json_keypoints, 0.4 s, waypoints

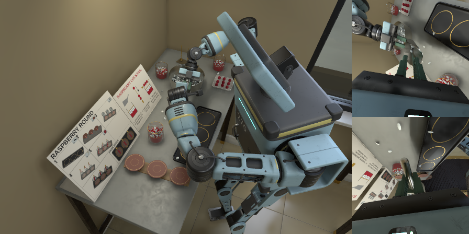R 256 -403 1027, 35 58 -74, -91 41 -11, 15. L 297 -293 1121, -27 -71 -64, 22 61 -76, 17. Base. Camera 529 609 1970, -15 -66 -74, -98 20 1
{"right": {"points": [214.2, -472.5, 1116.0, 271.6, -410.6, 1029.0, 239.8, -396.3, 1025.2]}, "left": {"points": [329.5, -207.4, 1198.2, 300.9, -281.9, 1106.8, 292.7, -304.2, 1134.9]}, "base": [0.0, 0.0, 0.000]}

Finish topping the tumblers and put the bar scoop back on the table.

{"right": {"points": [213.9, -472.8, 1116.4, 264.5, -407.7, 1028.6, 246.4, -399.6, 1026.5]}, "left": {"points": [341.1, -174.7, 1211.0, 310.4, -254.9, 1125.2, 302.9, -275.4, 1154.8]}, "base": [0.0, 0.1, 0.000]}
